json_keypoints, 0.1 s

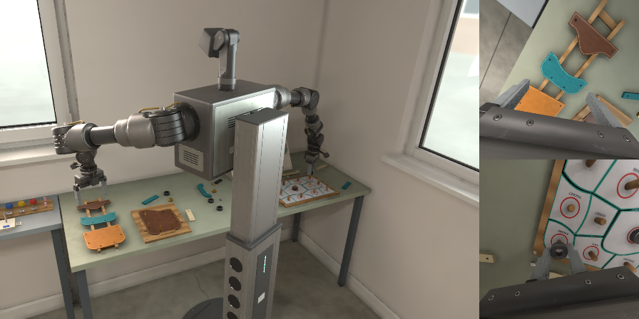R 69 -810 60, 0 0 -100, -16 99 0, 31. L 577 259 132, 0 0 -100, 0 -100 0, 110. Base. Camera -768 973 970, 55 -73 -41, -78 -62 5
{"right": {"points": [68.1, -809.8, 180.4, 72.6, -834.9, 60.4, 64.5, -784.7, 60.4]}, "left": {"points": [577.2, 258.5, 252.0, 577.1, 193.5, 132.0, 577.1, 323.5, 132.0]}, "base": [0.0, 0.0, 0.000]}

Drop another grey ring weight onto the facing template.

{"right": {"points": [66.2, -809.8, 178.2, 68.2, -819.7, 58.2, 65.0, -800.0, 58.2]}, "left": {"points": [577.1, 258.7, 252.0, 577.1, 193.6, 132.1, 577.1, 323.6, 132.0]}}
